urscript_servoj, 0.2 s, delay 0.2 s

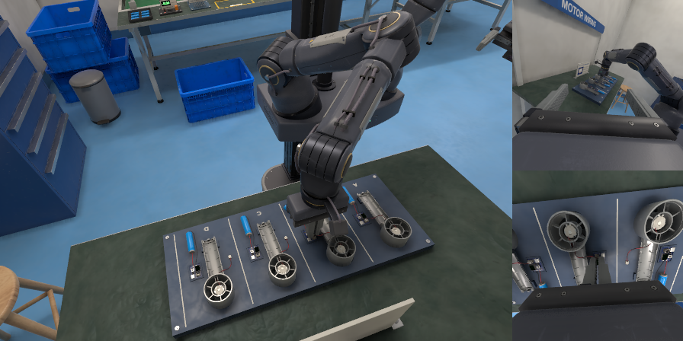R joints -33 76 -91 83 63 77 -51, 531 -293 20, 0 0 -100, 2 -100 0, 4. L joints 40 6 0 118 64 88 57, 378 233 245, 41 -91 -7, -88 -42 21, 110. Torso joints 443. Base. Camera 832 -475 575, -67 15 -72, 28 96 -6
servoj([-0.5754, 1.3264, -1.5855, 1.4553, 1.0996, 1.3432, -0.8820]) # right
rq_move(246) # right
servoj([0.7009, 0.1079, 0.0045, 2.0625, 1.1234, 1.5342, 0.9885]) # left
rq_move(0) # left
set_torso([0.443])
set_base([0.000, 0.000, 0.0000])

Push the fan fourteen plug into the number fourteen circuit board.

servoj([-0.5774, 1.3200, -1.5844, 1.4477, 1.0846, 1.3544, -0.8713]) # right
rq_move(239) # right
servoj([0.7022, 0.1049, 0.0036, 2.0612, 1.1228, 1.5382, 0.9908]) # left
set_base([0.000, 0.000, 0.0003])
